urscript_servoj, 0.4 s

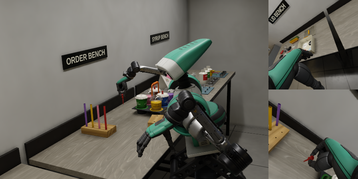R joints 82 92 -50 118 -108 82 -130, 482 -420 204, 1 0 -100, 92 -40 1, 3, tips 15 32 124, 16 56 126, 7 44 71, -10 40 63, -22 39 57. L joints -44 46 113 121 103 -106 -11, 196 521 260, 0 0 -100, -100 0 0, 96, tips 15 12 123, 21 -106 124, 4 -106 125, -13 -107 122, -28 -104 102. Torso joints 175. Base. Camera 133 1493 751, 13 -96 -26, -99 -12 -5
servoj([1.4278, 1.6039, -0.8749, 2.0646, -1.8935, 1.4365, -2.2750]) # right
rq_move(247) # right
set_thumb([0.015, 0.032, 0.124]) # right
set_index([0.016, 0.056, 0.126]) # right
set_middle([0.007, 0.044, 0.071]) # right
set_ring([-0.010, 0.040, 0.063]) # right
set_little([-0.022, 0.039, 0.057]) # right
servoj([-0.7736, 0.7969, 1.9793, 2.1122, 1.8041, -1.8571, -0.1887]) # left
rq_move(0) # left
set_thumb([0.015, 0.012, 0.123]) # left
set_index([0.021, -0.106, 0.124]) # left
set_middle([0.004, -0.106, 0.125]) # left
set_ring([-0.013, -0.107, 0.122]) # left
set_little([-0.028, -0.104, 0.102]) # left
set_torso([0.175])
set_base([0.000, 0.000, 0.0000])

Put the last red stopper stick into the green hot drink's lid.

servoj([1.4970, 1.8266, -0.9258, 1.9899, -1.8094, 1.4053, -2.3670]) # right
rq_move(255) # right
set_thumb([0.015, 0.036, 0.125]) # right
set_index([0.016, 0.053, 0.124]) # right
set_little([-0.021, 0.039, 0.058]) # right
servoj([-0.7736, 0.7957, 1.9769, 2.1143, 1.8026, -1.8555, -0.1888]) # left
set_base([0.000, 0.000, 0.0001])
